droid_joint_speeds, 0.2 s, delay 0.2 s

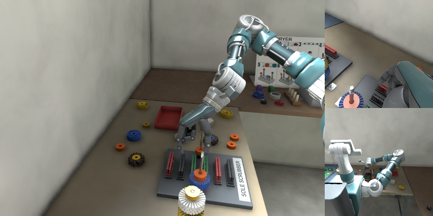R joints 121 38 -119 124 66 -45 100, 483 27 128, -6 37 -93, 99 13 -1, 38, tips 15 9 125, 15 80 126, 7 44 68, -10 42 59, -22 40 53. Torso joints 591. Base. Camera 501 574 538, 12 -88 -45, -99 -14 1

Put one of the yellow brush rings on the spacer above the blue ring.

[0.16, 0.43, -0.14, -0.19, 0.26, -0.06, -0.40, 0.41, 0.000, 0.017, 0.001, 0.000, 0.000, 0.000, 0.000, 0.000, 0.000, 0.000, 0.000, 0.000, 0.000, 0.000, 0.000, 0.004, 0.000, 0.000, 0.00]
